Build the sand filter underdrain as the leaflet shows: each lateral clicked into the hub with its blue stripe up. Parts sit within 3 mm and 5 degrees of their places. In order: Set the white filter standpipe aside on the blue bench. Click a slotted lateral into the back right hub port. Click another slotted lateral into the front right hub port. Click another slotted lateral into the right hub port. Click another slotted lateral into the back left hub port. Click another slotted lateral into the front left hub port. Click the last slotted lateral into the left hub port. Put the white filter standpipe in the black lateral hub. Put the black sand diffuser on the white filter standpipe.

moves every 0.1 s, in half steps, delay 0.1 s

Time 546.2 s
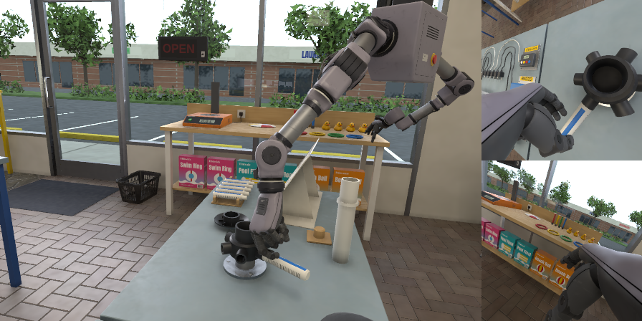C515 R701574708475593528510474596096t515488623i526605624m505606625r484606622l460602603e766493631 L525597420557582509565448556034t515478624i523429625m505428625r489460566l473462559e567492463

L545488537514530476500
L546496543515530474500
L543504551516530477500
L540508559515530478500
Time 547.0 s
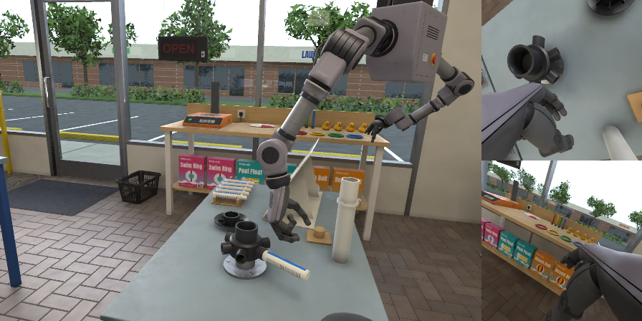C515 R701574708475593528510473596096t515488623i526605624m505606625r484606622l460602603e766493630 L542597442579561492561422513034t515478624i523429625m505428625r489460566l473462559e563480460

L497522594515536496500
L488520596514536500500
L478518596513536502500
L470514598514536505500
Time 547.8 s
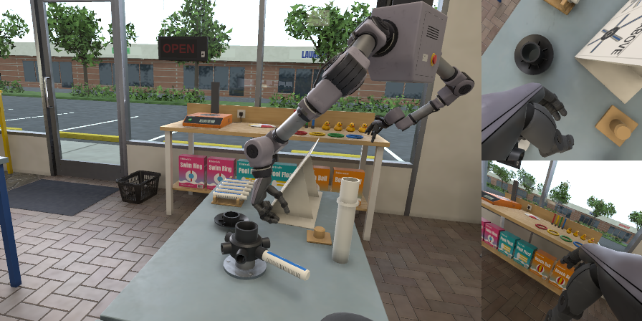C515 R701574708475593528510473596096t515488623i526605624m505606625r484606622l460602603e766493630 L533604480566565463556424467034t515478624i523429625m505428625r489460566l473462559e567495464

L447500599513536506500
L449496601513538506500
L449494603513538506500
L451492604512536508500
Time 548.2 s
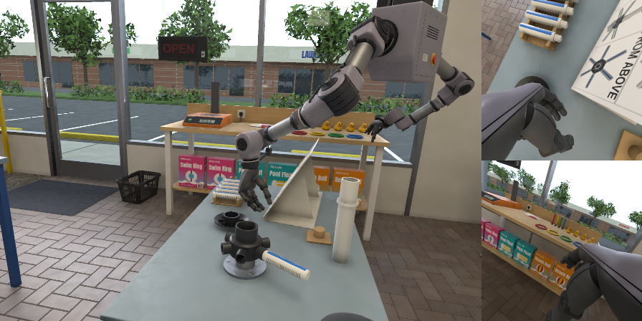C515 R701574708475593528510473596096t515488623i526605624m505606625r484606622l460602603e766493630 L521603500552572454548431446034t515478624i523429625m505428625r489460566l473462559e568509473

L454490604510534507500
L458488605510532507500
L460488608510532507500
L464486606509532508500
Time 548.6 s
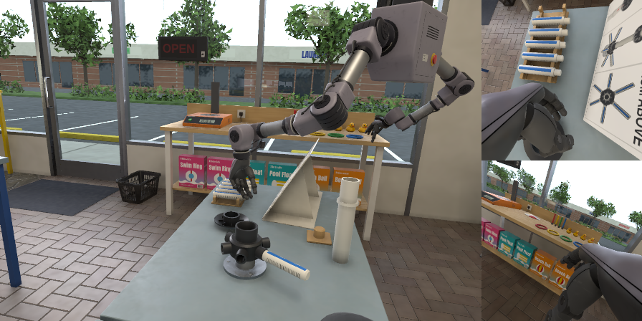C515 R701574708475593528510473596096t515488623i526605624m505606625r484606622l460602603e766493630 L511601522536578449536437431034t515478624i523429625m505428625r489460566l473462559e567522488

L469486610509532508500
L473486612509532508500
L479488614509532508500
L482488616509532511500
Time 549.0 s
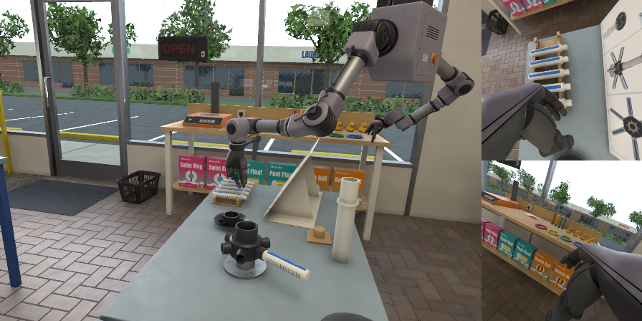C515 R701574708475593528510473596096t515488623i526605624m505606625r484606622l460602603e766493630 L504599544520583447522444420034t515478624i523429625m505428625r489460566l473462559e566530507

L490490614509532511500
L496494613511532512500
L501500612510534514500
L508504614510534517500
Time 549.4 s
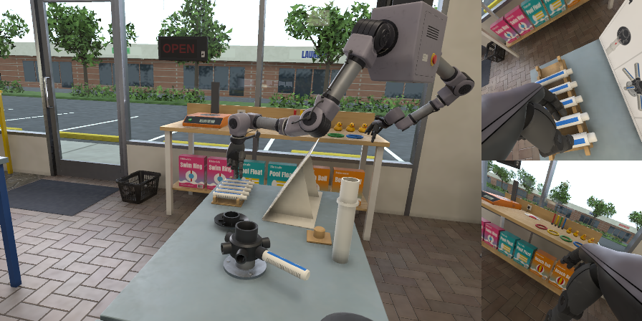C515 R701574708475593528510473596096t515488623i526605624m505606625r484606622l460602603e766493630 L501597568501587451507451413034t515478624i523429625m505428625r489460566l473462559e567535526

L516510612510534517500
L521516611512534518500
L523522602509532518500
L525528594509530518500
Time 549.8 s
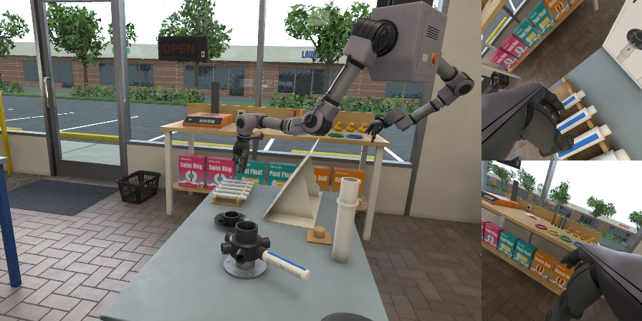C515 R701574708475593528510473596096t515488623i526605624m505606625r484606622l460602603e766493630 L504600591480589460491458410034t515478624i523429625m505428625r489460566l473462559e573537543

L522532575509526516500
L515536546507518512500
L505528521
L501514506
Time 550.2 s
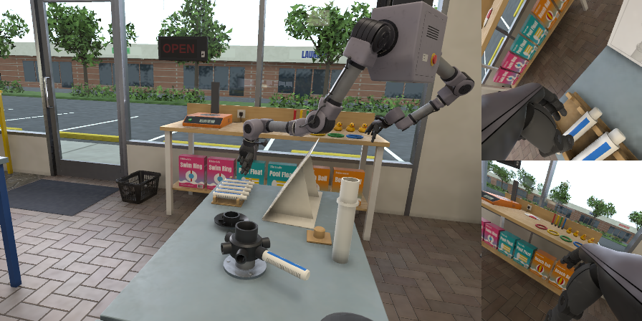C515 R701574708475593528510473596096t515488623i526605624m505606625r484606622l460602603e766493630 L507607605465588468481460410034t515478624i523429625m505428625r489460566l473462559e579537554

hold
hold
hold
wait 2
L494512494500502500500
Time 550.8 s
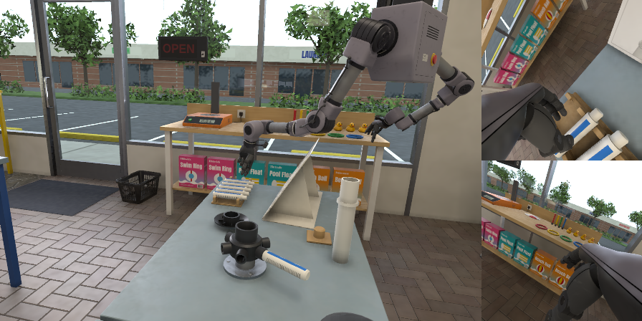C515 R701574708475593528510473596096t515488623i526605624m505606625r484606622l460602603e766493630 L507607605465588469481461410034t515478624i523429625m505428625r489460566l473462559e579537554

L491526489
L487530487
L489526488
L488526489
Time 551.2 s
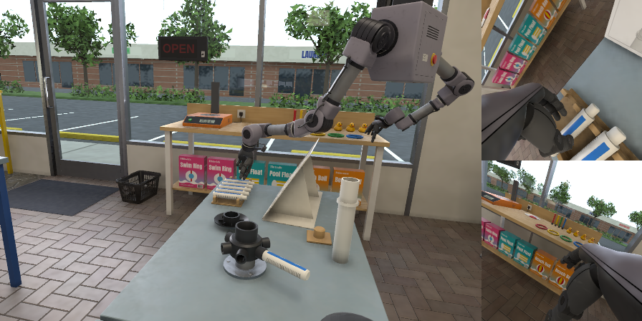C515 R701574708475593528510473596096t515488623i526605624m505606625r484606622l460602603e766493630 L505612603465588469480460410034t515478624i523429625m505428625r489460566l473462559e578536554

L490524490t500498500i500501500m500502500
L491522492t500495500i500505500m500505500
L493520493m500505500
L495514497t500495500i500505500m500505500
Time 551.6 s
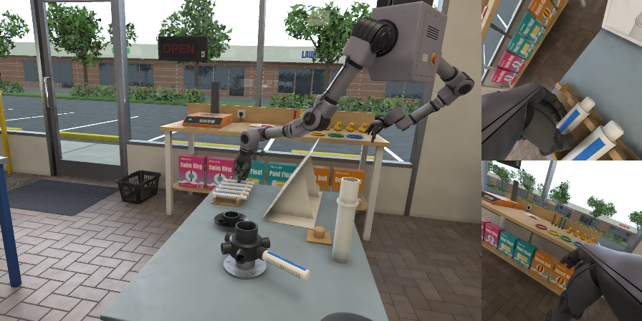C515 R701574708475593528510473596096t515488623i526605624m505606625r484606622l460602603e766493630 L503617601465588469480461410028t515475624i522432625m505432626r489460566l473462559e575535555

Lt500496500i500505500m500505500
Lt500501500i500505500m500503500
Lt500499500i500501500
Lt501486496i500504498m500506497r500500499l500500499
